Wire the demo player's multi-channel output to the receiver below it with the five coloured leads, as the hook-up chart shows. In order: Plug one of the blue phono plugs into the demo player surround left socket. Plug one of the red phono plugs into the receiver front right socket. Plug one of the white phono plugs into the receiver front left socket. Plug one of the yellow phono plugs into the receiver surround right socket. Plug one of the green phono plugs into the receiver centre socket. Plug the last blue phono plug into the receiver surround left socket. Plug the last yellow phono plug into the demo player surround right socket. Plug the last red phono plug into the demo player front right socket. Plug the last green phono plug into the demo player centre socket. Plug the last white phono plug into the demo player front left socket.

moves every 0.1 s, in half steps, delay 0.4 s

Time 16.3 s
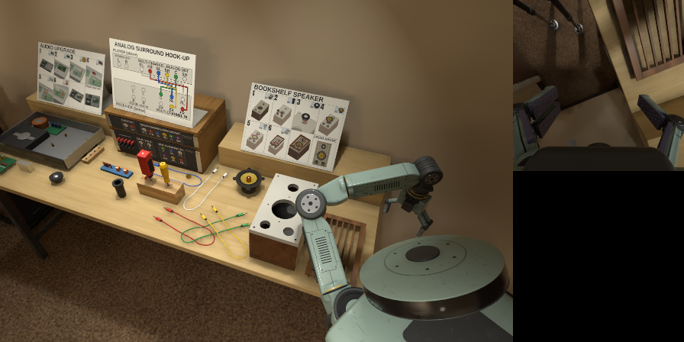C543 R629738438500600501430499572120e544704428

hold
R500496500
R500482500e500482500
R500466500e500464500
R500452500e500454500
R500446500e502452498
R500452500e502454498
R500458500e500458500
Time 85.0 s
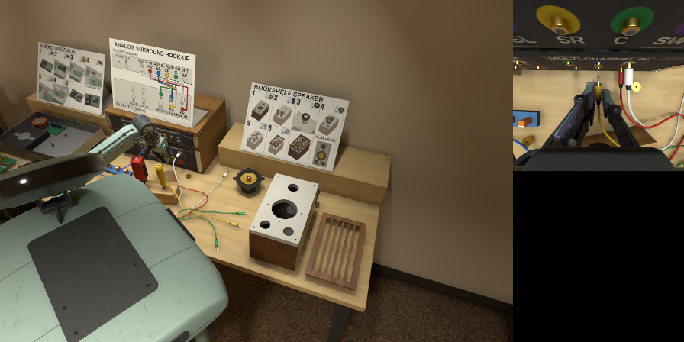C543 R399757545512594531594500465011e330725466

hold
hold
hold
hold
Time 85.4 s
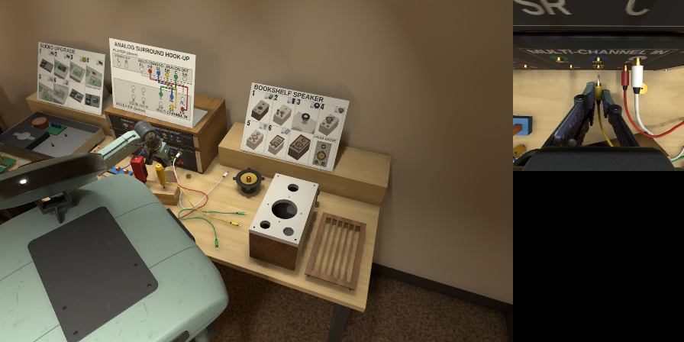C543 R400763545512594531593500464011e330729465

hold
hold
hold
hold
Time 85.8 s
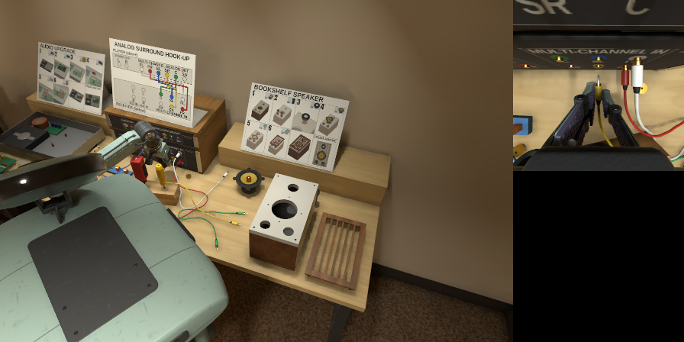C543 R400763545512594531593500464011e330729465

hold
hold
hold
hold
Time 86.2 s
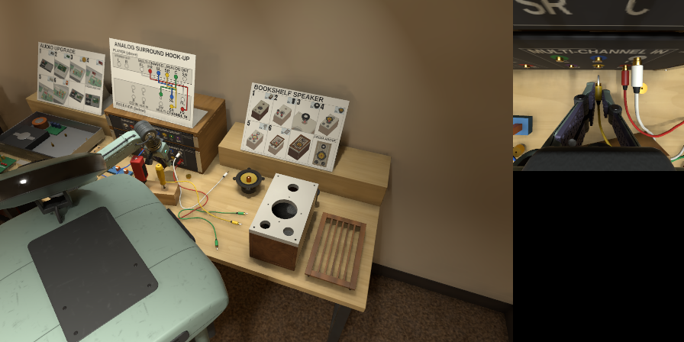C543 R400763545512594531593500464011e330729465

R503500506
R505500511
R506500515
R506500513
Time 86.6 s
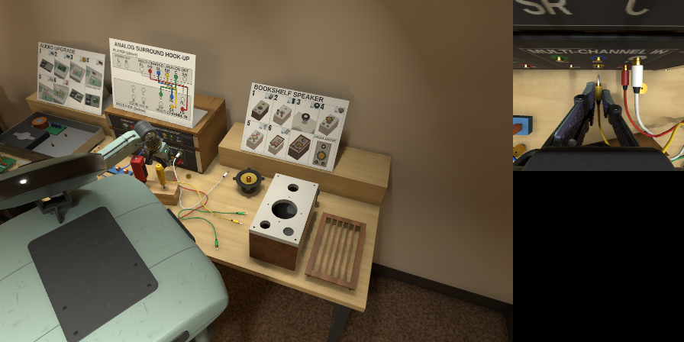C543 R400763545512594531593500464011e330729465

R505500511
R505500511
hold
Re500494500
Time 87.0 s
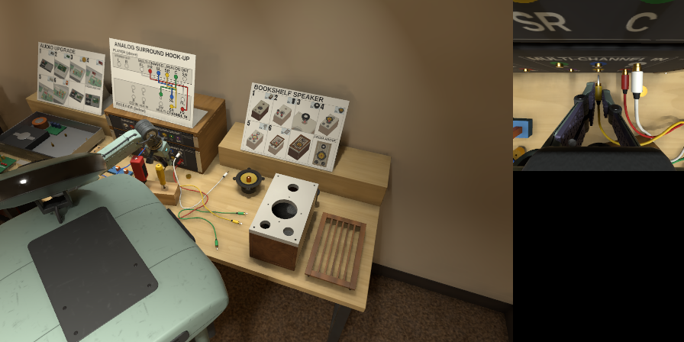C543 R401763547512594531593500464011e331729466

hold
hold
R503500510
R506500515
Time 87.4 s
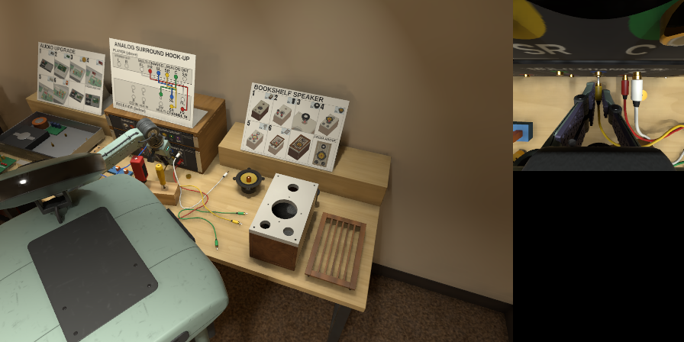C543 R401763549512595530593500464011e333729467

R508500519
R508502519
R506502517
hold
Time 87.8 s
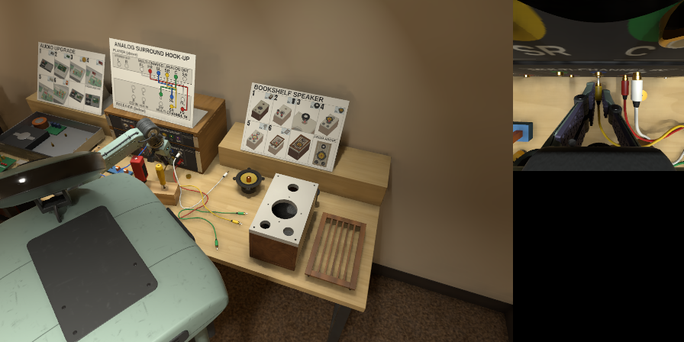C543 R401763549512595530593500464011e333728468

hold
R500502504
R500500498
R500500496
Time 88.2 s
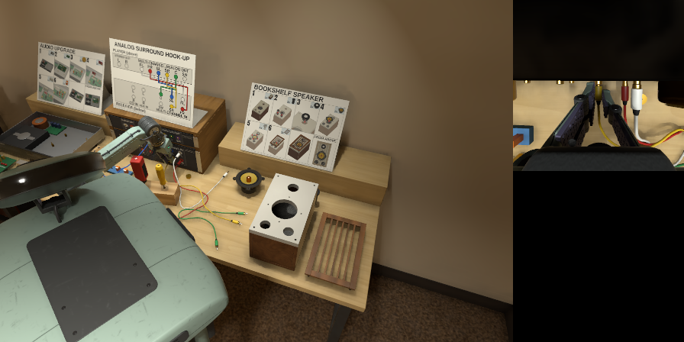C543 R402763551511595529593500464011e336727469

hold
hold
R500500500500500500511
hold
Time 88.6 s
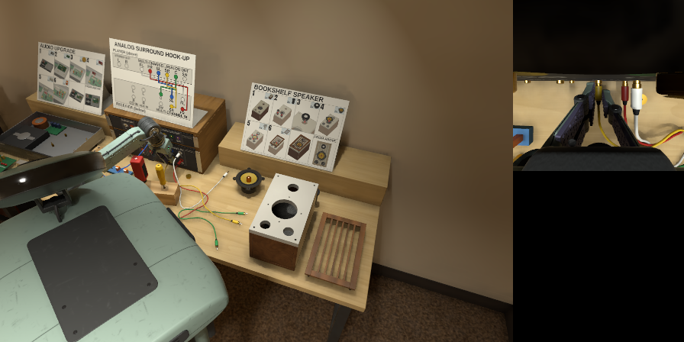C543 R402763551512594531593500464011e335727468

hold
hold
hold
hold
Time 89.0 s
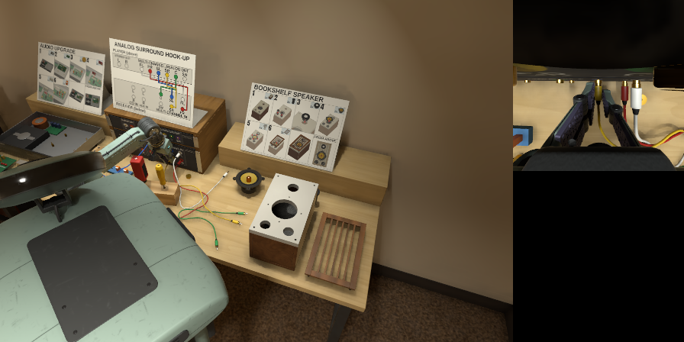C543 R402762551512594531593500464016e334728468

hold
R497476494
R497450488
R500418480e498454498
R507404469500502500500e498444496
R529400455500510500500e506446499
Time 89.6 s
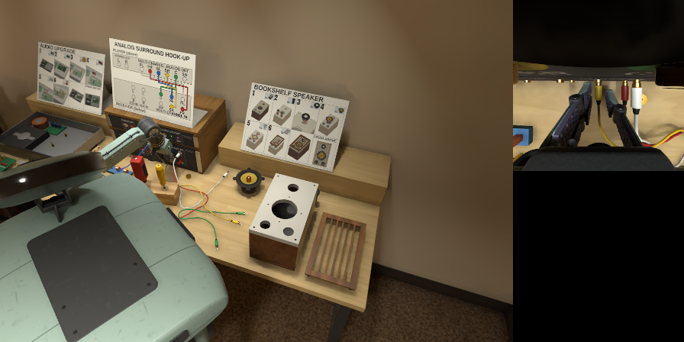C543 R402762551512594531593500464022e334728468

R554416442504522502503e510460503
R581442431510542503500e510476503
R596470425517560504500
R600488423519570506500
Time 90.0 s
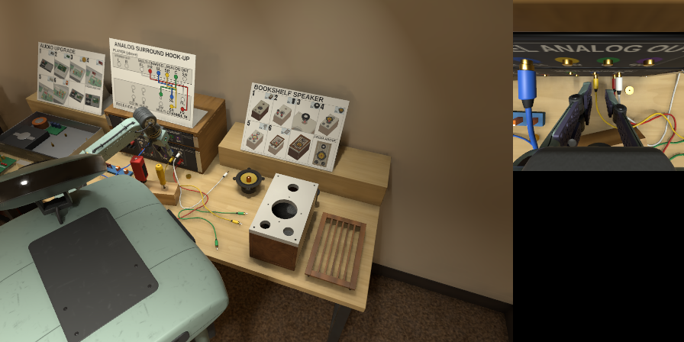C543 R403745545512594532593500463022e334720468

R600492421519574506500e513510509
R595500411517580510500e517508510
R582506406513582513500e521508512
R568514404509580513500e526514513
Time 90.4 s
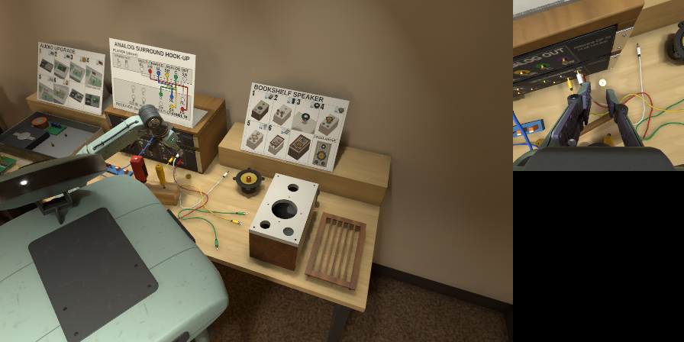C543 R420734531521592534576507435025e335715468

R559518401508582513500e526518513
R551524400503582512500e528518513
R545526400501582512500
R543526401501582508500
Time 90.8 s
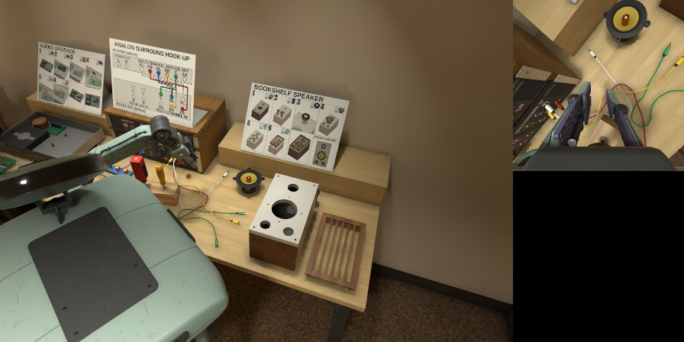C543 R439734512532590530527521406025e339716470

R543526399502584504500
R543528397502584500500e540532514
R541534395500582500500
R535546400499574506500
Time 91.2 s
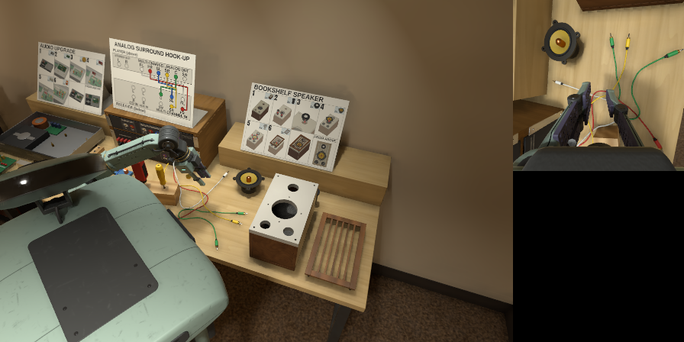C543 R450739492536592512468525408025e345720473

R529558400498568514500
R520566411495556525500
R513570418493546529500e578506512
R506560441493532527500e563502507
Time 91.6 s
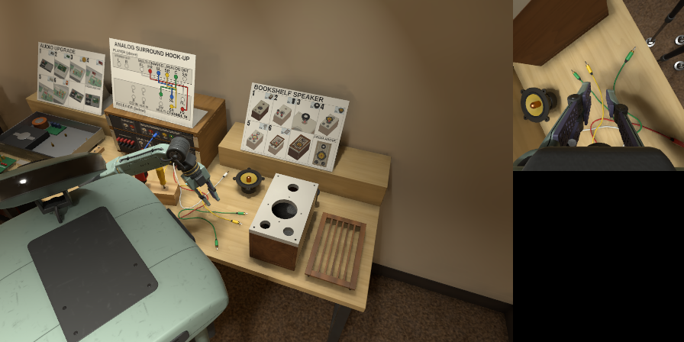C543 R459746470536593491422525443025e353726476

R503546457494524523500e549502505
R502522478497512512500
R501506492
hold
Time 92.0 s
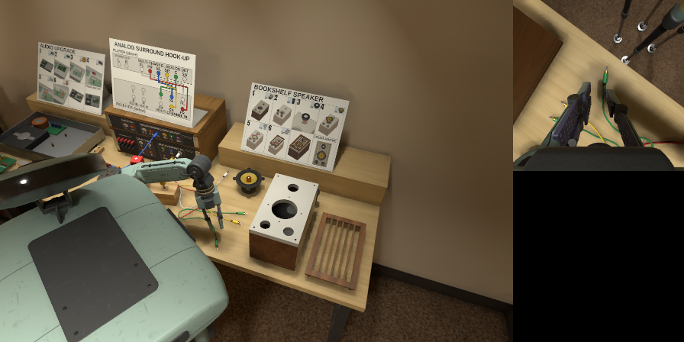C543 R463760452513596477403508476025e368730479

hold
hold
hold
hold
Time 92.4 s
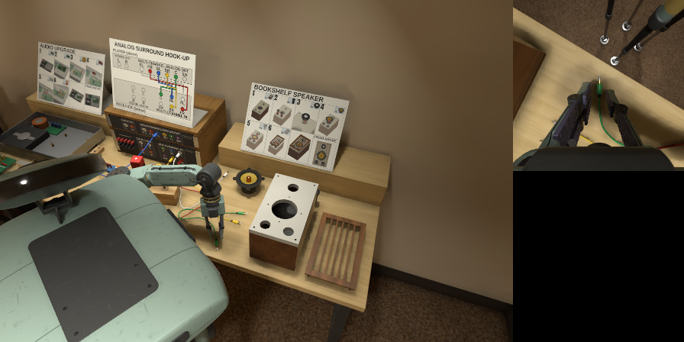C543 R463764448504597475401500484025e376730480

R502500500
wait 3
R496518500500502500500
R494536501500504500500
R496546498
R498542500500502500500
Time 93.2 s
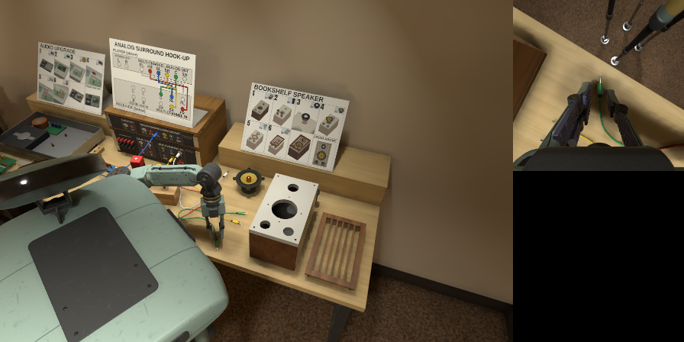C543 R464764448504597475401500484025e376730480

R498534500
R498528500
R500516500
hold
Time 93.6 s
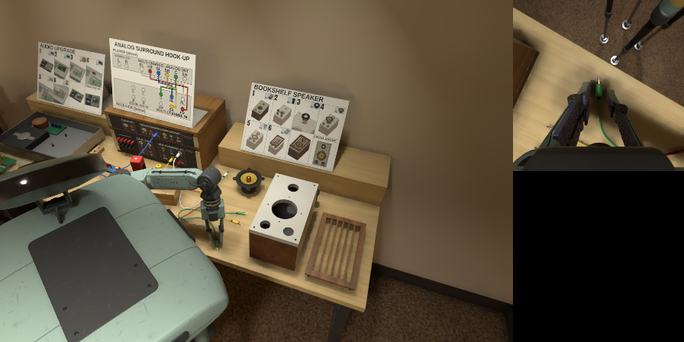C543 R463770448504597475401500486025e375734480

hold
R500504500500500500475
hold
hold
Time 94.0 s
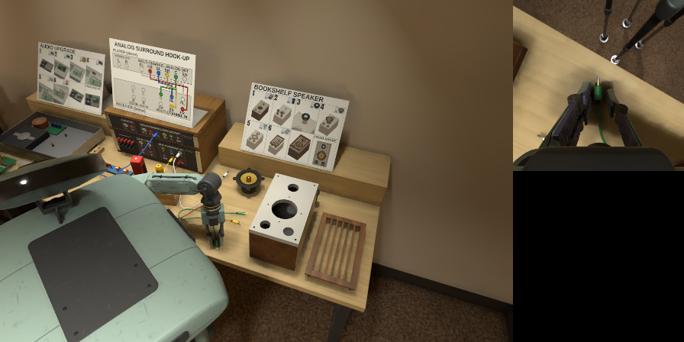C543 R463775448504597475401500486025e374737479

R498504500498500502500
hold
hold
hold
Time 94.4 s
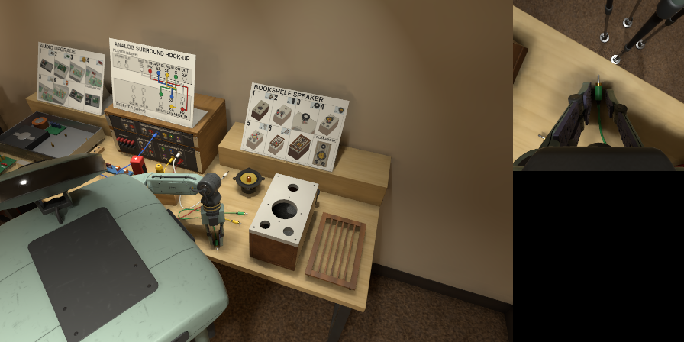C543 R463776448504597475401501486021e374737479

hold
hold
hold
R498480500e502482502
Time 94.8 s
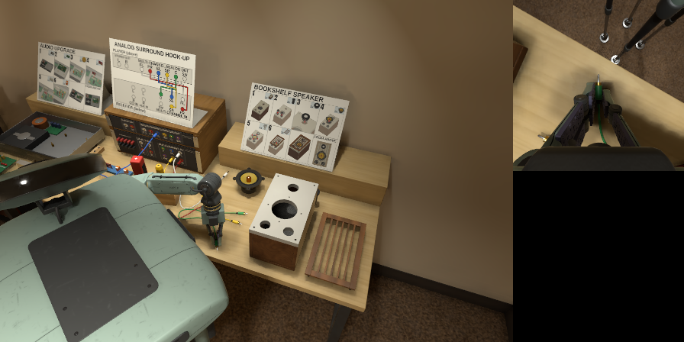C543 R463776448504597475401501486011e374738479

R498454500e506470503
R499424506502492500500e504456504
R498408516506482497500e492446505
R492404535511462493500e470440501
R486406552515444486500e449444496
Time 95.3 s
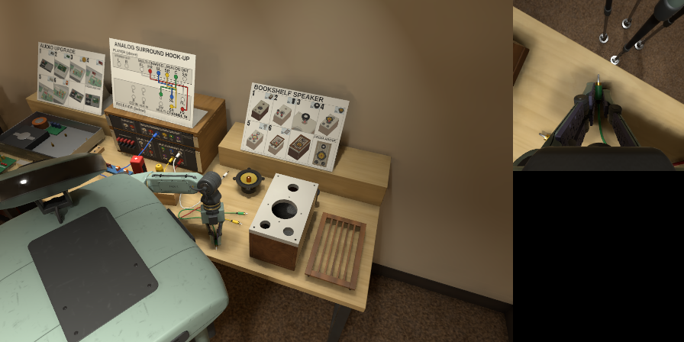C543 R462773448504597474401500486011e374736479

R483414566514430482500e428444490
R482434570512424481500
R477442579508420483500
R475448583506422485500
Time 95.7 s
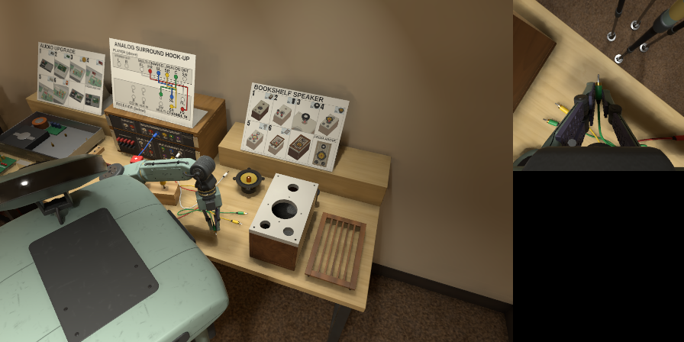C543 R461754453512598482406505467011e372726480

R473458587503418490500
R472466590501418492500e462464484
R468472592499418494500e468458483
R466476590499420494500
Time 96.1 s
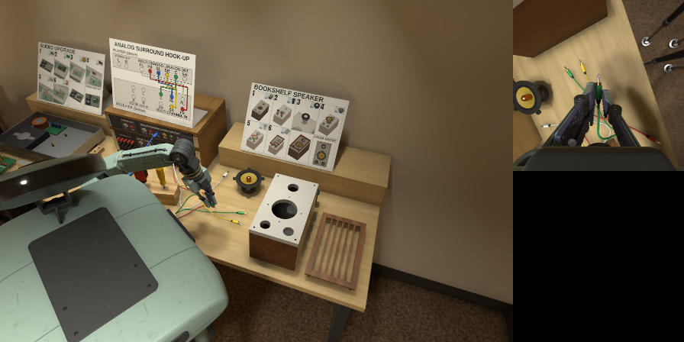C543 R457740468529596501439519424011e357716477

R462480595502418496500
R462482595504420496500
R455484600506420499500e497460488
R445488599508422503500e505458489
